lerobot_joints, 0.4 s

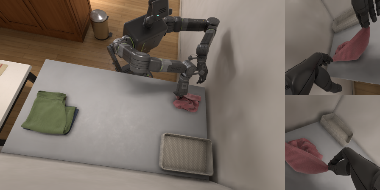R joints 135 12 -117 89 -81 80 -77, 537 -39 169, -14 8 -99, 83 -53 -16, 0, tips 16 43 125, 22 52 126, 7 50 126, -12 47 122, -27 49 110. L joints 113 53 -91 118 71 -73 57, 507 170 145, 0 0 -100, -98 20 0, 81, tips 15 1 124, 21 -95 125, 4 -95 125, -12 -95 122, -28 -96 107. Torso joints 188. Base. Camera 629 -563 1039, -23 31 -92, 58 81 12
{"right_j1.pos": 135.2, "right_j2.pos": 11.7, "right_j3.pos": -117.1, "right_j4.pos": 89.1, "right_j5.pos": -81.0, "right_j6.pos": 80.3, "right_j7.pos": -77.5, "right_grip.pos": 0, "right_thumb_x.pos": 16.5, "right_thumb_y.pos": 43.4, "right_thumb_z.pos": 125.0, "right_index_x.pos": 22.1, "right_index_y.pos": 51.5, "right_index_z.pos": 126.1, "right_middle_x.pos": 7.4, "right_middle_y.pos": 50.2, "right_middle_z.pos": 126.0, "right_ring_x.pos": -12.2, "right_ring_y.pos": 46.5, "right_ring_z.pos": 121.9, "right_little_x.pos": -27.1, "right_little_y.pos": 49.3, "right_little_z.pos": 109.5, "left_j1.pos": 112.5, "left_j2.pos": 52.6, "left_j3.pos": -90.6, "left_j4.pos": 117.7, "left_j5.pos": 71.4, "left_j6.pos": -73.4, "left_j7.pos": 57.1, "left_grip.pos": 84, "left_thumb_x.pos": 14.6, "left_thumb_y.pos": 1.0, "left_thumb_z.pos": 124.5, "left_index_x.pos": 21.2, "left_index_y.pos": -94.6, "left_index_z.pos": 125.2, "left_middle_x.pos": 4.2, "left_middle_y.pos": -94.7, "left_middle_z.pos": 125.0, "left_ring_x.pos": -12.3, "left_ring_y.pos": -94.7, "left_ring_z.pos": 121.7, "left_little_x.pos": -27.6, "left_little_y.pos": -96.0, "left_little_z.pos": 106.6, "t1.pos": 187.7, "forward.pos": 0.0, "left.pos": 0.0, "turn_left.pos": 0.0}

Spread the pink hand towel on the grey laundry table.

{"right_j1.pos": 136.3, "right_j2.pos": 12.0, "right_j3.pos": -117.1, "right_j4.pos": 91.3, "right_j5.pos": -81.6, "right_j6.pos": 80.7, "right_j7.pos": -76.3, "right_grip.pos": 0, "right_thumb_x.pos": 20.4, "right_thumb_y.pos": 84.3, "right_thumb_z.pos": 100.9, "right_index_x.pos": 18.4, "right_index_y.pos": 27.2, "right_index_z.pos": 114.2, "right_middle_x.pos": 4.6, "right_middle_y.pos": 38.6, "right_middle_z.pos": 119.4, "right_ring_x.pos": -12.2, "right_ring_y.pos": 47.0, "right_ring_z.pos": 121.9, "right_little_x.pos": -27.0, "right_little_y.pos": 49.3, "right_little_z.pos": 109.5, "left_j1.pos": 112.2, "left_j2.pos": 53.2, "left_j3.pos": -90.6, "left_j4.pos": 118.1, "left_j5.pos": 71.5, "left_j6.pos": -72.9, "left_j7.pos": 56.4, "left_grip.pos": 84, "left_thumb_x.pos": 14.7, "left_thumb_y.pos": 0.8, "left_thumb_z.pos": 124.5, "left_index_x.pos": 20.7, "left_index_y.pos": -95.1, "left_index_z.pos": 125.3, "left_middle_x.pos": 4.2, "left_middle_y.pos": -94.8, "left_middle_z.pos": 124.9, "left_ring_x.pos": -12.2, "left_ring_y.pos": -94.7, "left_ring_z.pos": 121.1, "left_little_x.pos": -27.5, "left_little_y.pos": -96.2, "left_little_z.pos": 106.6, "t1.pos": 187.7, "forward.pos": 0.0, "left.pos": 0.0, "turn_left.pos": 0.0}
